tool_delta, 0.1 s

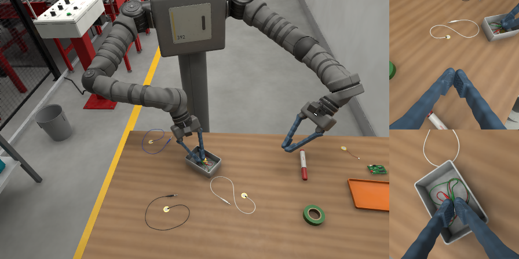R -38 772 588, 31 88 -35, -87 12 -47, 2. L 264 673 538, -61 74 -28, -42 0 91, 0. Camera 806, -5 72 69, 100 7 0

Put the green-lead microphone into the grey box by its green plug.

R501500497500500500515 L500500500
